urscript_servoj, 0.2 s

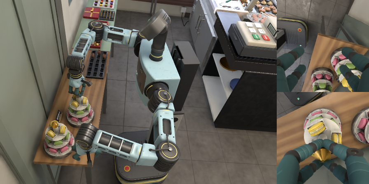R joints 98 17 -91 91 -83 91 -163, 453 -5 223, 1 0 -100, 54 84 0, 0, tips 19 -5 130, 19 6 131, -19 6 129, -19 -6 129. L joints 104 86 -95 109 -76 93 30, 411 374 241, 2 -21 -98, 99 11 0, 63, tips 19 40 131, 19 -40 131, -19 -40 131, -19 40 131. Torso joints 692. Base. Camera 378 896 1203, -19 -66 -73, -98 16 11
servoj([1.7071, 0.2999, -1.5922, 1.5898, -1.4492, 1.5875, -2.8514]) # right
rq_move(255) # right
set_thumb([0.019, -0.005, 0.130]) # right
set_index([0.019, 0.006, 0.131]) # right
set_middle([-0.019, 0.006, 0.129]) # right
set_ring([-0.019, -0.006, 0.129]) # right
servoj([1.8223, 1.5060, -1.6514, 1.8997, -1.3216, 1.6198, 0.5296]) # left
rq_move(110) # left
set_thumb([0.019, 0.040, 0.131]) # left
set_index([0.019, -0.040, 0.131]) # left
set_middle([-0.019, -0.040, 0.131]) # left
set_ring([-0.019, 0.040, 0.131]) # left
set_torso([0.692])
set_base([0.000, 0.000, 0.0000])

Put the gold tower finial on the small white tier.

servoj([1.7032, 0.3045, -1.5951, 1.5953, -1.4534, 1.5824, -2.8499]) # right
set_thumb([0.019, 0.005, 0.125]) # right
set_index([0.019, -0.010, 0.123]) # right
set_middle([-0.019, -0.004, 0.123]) # right
set_ring([-0.019, 0.006, 0.123]) # right
set_base([0.000, 0.000, 0.0001])
